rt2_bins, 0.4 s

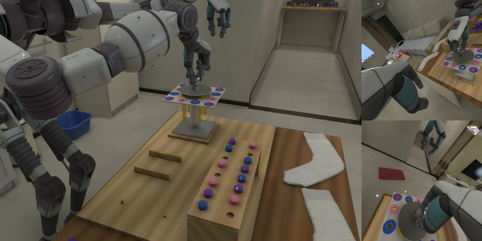R 707 171 239, -1 -1 -100, 28 96 -1, 13, tips 20 34 153, 24 79 155, 9 55 87. L 673 483 346, 1 0 -100, -91 42 -1, 17, tips 22 -32 153, 23 -85 155, 9 -54 93. Base. Camera 1095 -751 571, -39 80 -45, 90 44 -1

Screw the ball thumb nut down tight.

0 128 128 128 128 128 128 225 115 130 128 139 126 128 128 128 128 128 128 128 128 128 128 219 128 128 128 128 128 128 128 128 128 128 128 128
